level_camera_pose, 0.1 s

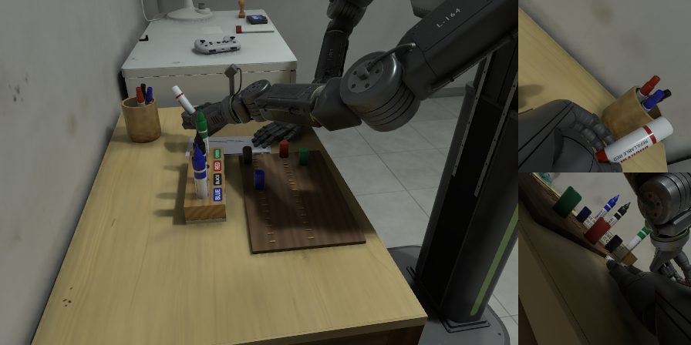R 50 488 852, -31 91 -26, -71 -41 -57, 24, tips 46 87 63, 22 120 81, 4 129 86, -15 122 82, -34 103 72. L -167 372 855, -51 23 83, 74 -37 55, 15, tips 12 -26 104, 20 -53 105, 5 -53 105, -9 -36 47, -18 -35 43. Base. Camera 1195, -1 54 84, 100 1 0
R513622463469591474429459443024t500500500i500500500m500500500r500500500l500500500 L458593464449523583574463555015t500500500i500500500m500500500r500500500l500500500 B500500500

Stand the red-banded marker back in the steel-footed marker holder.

R513622463469592474429460443024m500498503r500499501 L458593464449523583574463555000t501482494i499510497m500509496
